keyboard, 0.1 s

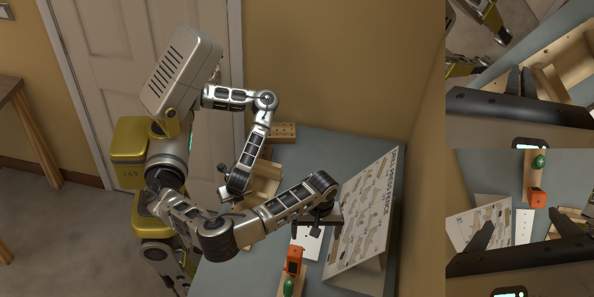R 194 1128 733, 0 100 0, -100 0 4, 104. L -41 1365 1047, -14 92 36, 93 -1 37, 6. Base. Camera 1445, -4 73 69, 100 5 0

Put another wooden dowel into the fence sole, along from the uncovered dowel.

L> a1 f1 s1 x6
